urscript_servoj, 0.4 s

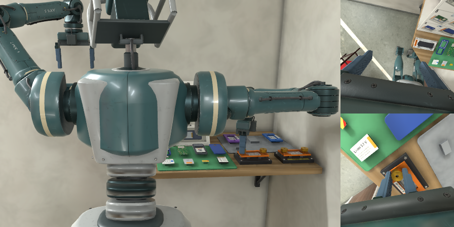R joints 46 92 -53 125 -92 84 144, 321 -393 897, 0 0 -100, 94 -35 0, 24. L joints 153 40 -127 91 -45 100 -141, 408 240 1206, 0 0 -100, 0 -100 0, 110. Torso joints 357. Base. Camera -809 -69 1312, 97 -4 -23, -4 -100 1
servoj([0.8025, 1.6143, -0.9165, 2.1803, -1.6132, 1.4596, 2.5112]) # right
rq_move(199) # right
servoj([2.6770, 0.6908, -2.2219, 1.5865, -0.7921, 1.7418, -2.4565]) # left
rq_move(0) # left
set_torso([0.357])
set_base([0.000, 0.000, 0.0000])

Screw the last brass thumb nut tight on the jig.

servoj([0.7980, 1.6153, -0.9121, 2.1814, -1.6151, 1.4562, 2.6937]) # right
rq_move(174) # right
set_base([0.000, 0.000, -0.0001])
